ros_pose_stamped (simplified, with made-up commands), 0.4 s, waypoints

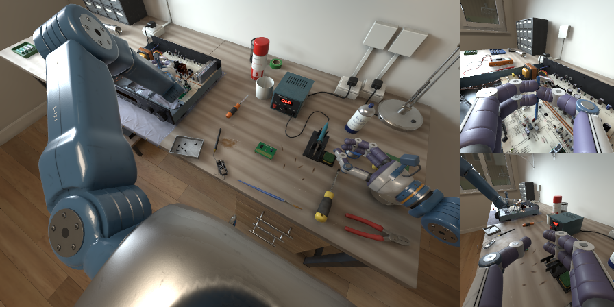R 519 -82 179, 41 89 -17, 91 -42 0, 19, tips 0 -18 145, 12 17 147, -12 18 147. L 610 683 119, 54 83 -16, 84 -55 -1, 0, tips 0 8 131, 12 -7 131, -12 -7 131. Camera 135 35 607, 44 27 -86, 51 -86 -1
right_pose: {position: {x: 0.5189, y: -0.0824, z: 0.1791}, orientation: {x: -0.645, y: -0.412, z: -0.541, w: 0.347}}
right_gripper: {position: 0.0187}
right_thumb: {thumb_x: 0.0000, thumb_y: -0.0182, thumb_z: 0.1455}
right_index: {index_x: 0.0115, index_y: 0.0175, index_z: 0.1467}
right_middle: {middle_x: -0.0115, middle_y: 0.0177, middle_z: 0.1467}
left_pose: {position: {x: 0.6100, y: 0.6828, z: 0.1195}, orientation: {x: -0.670, y: -0.361, z: -0.569, w: 0.311}}
left_gripper: {position: 0.0000}
left_thumb: {thumb_x: 0.0000, thumb_y: 0.0080, thumb_z: 0.1312}
left_index: {index_x: 0.0115, index_y: -0.0069, index_z: 0.1310}
left_middle: {middle_x: -0.0115, middle_y: -0.0070, middle_z: 0.1310}

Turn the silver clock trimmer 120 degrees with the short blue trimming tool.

right_pose: {position: {x: 0.5186, y: -0.0821, z: 0.1792}, orientation: {x: -0.644, y: -0.413, z: -0.541, w: 0.349}}
right_gripper: {position: 0.0189}
right_thumb: {thumb_x: 0.0000, thumb_y: -0.0189, thumb_z: 0.1452}
right_index: {index_x: 0.0115, index_y: 0.0182, index_z: 0.1462}
right_middle: {middle_x: -0.0115, middle_y: 0.0184, middle_z: 0.1462}
left_pose: {position: {x: 0.6065, y: 0.6826, z: 0.1173}, orientation: {x: -0.577, y: -0.494, z: -0.493, w: 0.424}}
left_thumb: {thumb_x: 0.0000, thumb_y: -0.0169, thumb_z: 0.1032}
left_index: {index_x: 0.0115, index_y: 0.0121, index_z: 0.1178}
left_middle: {middle_x: -0.0115, middle_y: 0.0122, middle_z: 0.1193}
